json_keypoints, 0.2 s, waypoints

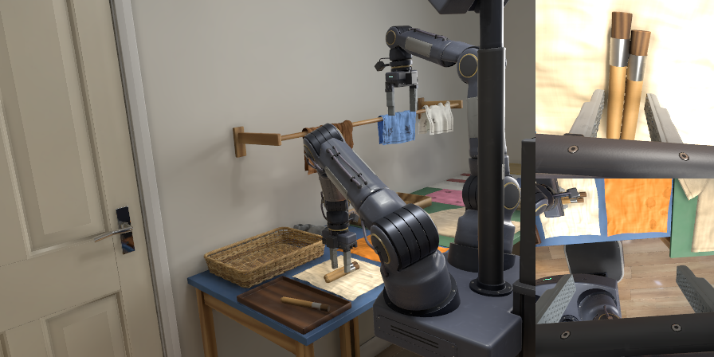R 378 -289 513, 0 0 -100, 0 -100 0, 110. L 481 -65 30, 0 0 -100, -100 3 0, 44. Base. Camera -471 996 631, 75 -63 -20, -65 -76 -9
{"right": {"points": [378.2, -288.9, 633.3, 377.9, -223.7, 513.4, 378.0, -353.7, 513.2]}, "left": {"points": [480.7, -65.0, 150.4, 449.1, -64.0, 30.4, 512.6, -66.0, 30.5]}, "base": [0.0, 0.0, 0.000]}

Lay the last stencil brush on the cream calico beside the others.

{"right": {"points": [378.0, -288.8, 633.3, 377.9, -223.7, 513.3, 378.0, -353.7, 513.2]}, "left": {"points": [481.1, -64.5, 165.4, 449.5, -63.6, 45.3, 513.0, -65.6, 45.5]}, "base": [0.1, -0.2, 0.000]}
